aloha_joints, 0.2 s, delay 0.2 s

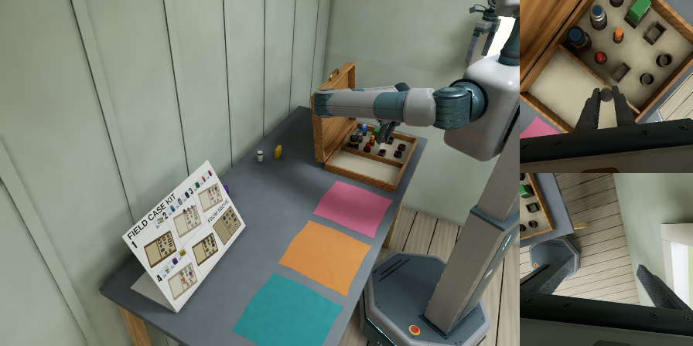R joints 148 89 -124 112 -79 112 -155, 404 -565 401, 0 0 -100, 0 -100 0, 128. L joints 74 18 -98 129 59 -90 94, 430 0 126, 20 -6 -98, -31 -95 0, 24. Torso joints 795. Base. Camera -423 1299 1045, 64 -47 -61, -59 -81 0
[1.300, 0.315, -1.710, 2.243, 1.022, -1.578, 1.638, 0.19, 2.578, 1.546, -2.160, 1.960, -1.384, 1.947, -2.699, 1.00, 0.795, 0.000, 0.000, 0.000]

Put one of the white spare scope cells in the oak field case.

[1.292, 0.071, -1.693, 2.040, 1.041, -1.571, 1.584, 0.15, 2.579, 1.546, -2.159, 1.961, -1.383, 1.947, -2.698, 1.00, 0.795, 0.000, 0.000, 0.000]
